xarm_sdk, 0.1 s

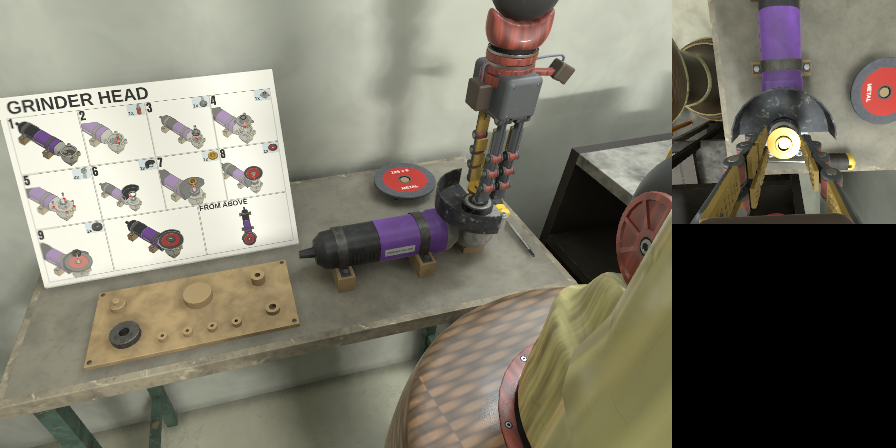R 424 -180 942, 0 0 -100, 99 -16 0, 40. Camera -31 256 1345, 71 -29 -64, -39 -92 -2
arm.set_servo_cartesian([424.3, -179.6, 942.1, 179.7, 0.2, 80.9])
arm.set_gripper_position(257)

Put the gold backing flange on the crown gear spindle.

arm.set_servo_cartesian([424.0, -179.5, 936.7, 179.8, 0.2, 80.9])
arm.set_gripper_position(201)
